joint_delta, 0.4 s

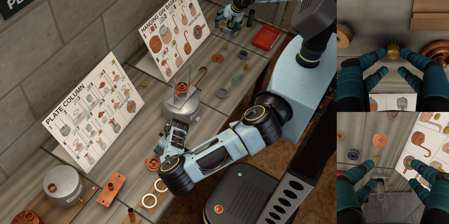R joints 48 77 -54 119 64 -79 21, 469 -351 244, 32 -9 -94, 90 34 27, 58, tips 19 -37 131, 19 37 131, -19 37 131, -19 -37 131. L joints 54 57 -99 109 37 -54 -18, 411 228 25, 29 -1 -96, 1 100 -1, 19, tips 18 18 131, 19 -17 131, -19 -16 131, -19 17 130. Torso joints 774. Base. Camera -19 843 1358, 32 -48 -82, -83 -56 0

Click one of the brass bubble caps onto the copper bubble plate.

R500500500500500500500501t500500500i500501500m500500500r500499500 L500500500500500500500492t500494499i500507498m500507498r500494498 B500500500
